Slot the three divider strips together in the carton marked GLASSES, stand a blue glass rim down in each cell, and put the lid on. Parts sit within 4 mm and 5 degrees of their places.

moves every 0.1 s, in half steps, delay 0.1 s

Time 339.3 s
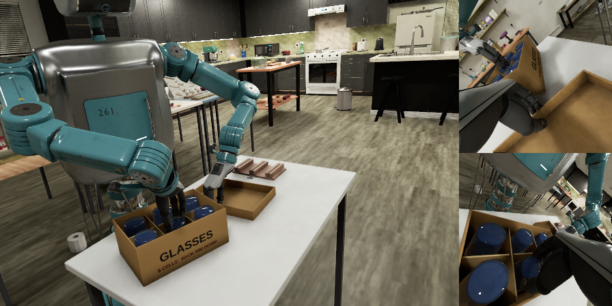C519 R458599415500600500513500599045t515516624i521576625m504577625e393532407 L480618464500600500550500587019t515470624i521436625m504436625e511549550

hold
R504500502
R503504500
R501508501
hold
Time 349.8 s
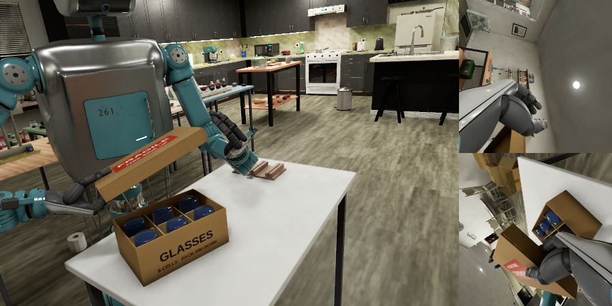C519 R427565408570447548553583515000t516537624i523551624m504552625e319560421 L490540428446418479464500593022t515472625i522435626m505435626e473579524

R485564478492488518500
R487554482495490513500
R489546488497494508500
R495538491
R497524497
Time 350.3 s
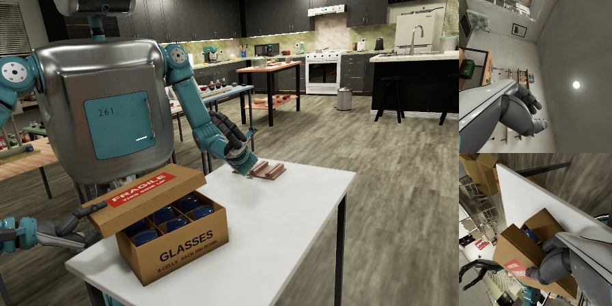C519 R423583402571461558538591515000t516537624i523551624m504552625e325560417 L490540428446418479464500593022t515472625i522435626m505435626e473579524

R499508499
hold
hold
R499510499503502497500 L498494507500500494500t500493500i500506500m499505500
R497520500504504496500 L496488517502500487500
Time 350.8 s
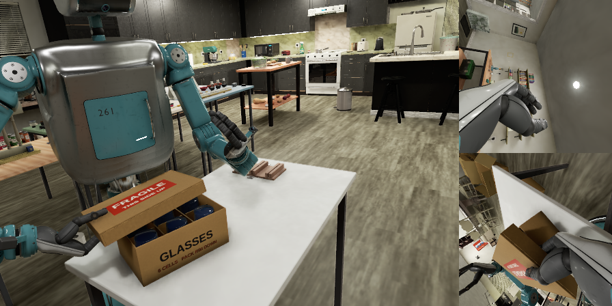C519 R423585402571461558538591515000t516537624i523551624m504552625e326561417 L489539428446418479464500593022t515471625i522435626m505435626e473579524

R499522501504504496500 L496492522505502473500t500493500i500506500m500506500e524494524
R500516500 L498498524506504459500t500494500i500507500m500506500e528490518
R500514500t502523490i497489495m501490495 L499506523508504449500t500494500i500506500m500506500e539486516
R500516500 L498514521509504445500t500494500i500507500m500506500
R500516500 L499518520508504444500t500495499i499506499m500506499
